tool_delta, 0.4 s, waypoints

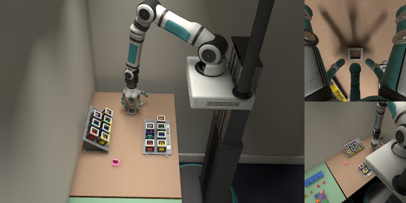R -87 1320 1492, 0 100 0, 41 0 -91, 101, tips 0 -119 127, 111 -36 129, 22 29 147, 12 -17 93, -35 -12 146. Base. Camera 2219, 2 65 76, 100 -3 0

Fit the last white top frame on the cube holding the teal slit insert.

R500501533500500499501t500500500m500500500r500500500l500500500 B500500500
